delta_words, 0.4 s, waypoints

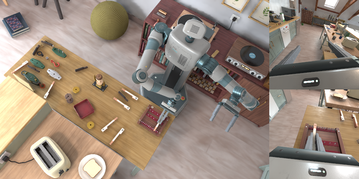R 364 1887 578, -43 60 -67, -84 0 55, 11. L 687 1495 448, -51 32 -80, -85 -35 40, 128. Base. Camera 1945, 8 91 41, 100 -8 0

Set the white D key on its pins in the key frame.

R down 9 tipaway 0 close 11 L right 0 tipaway 0 B500500500
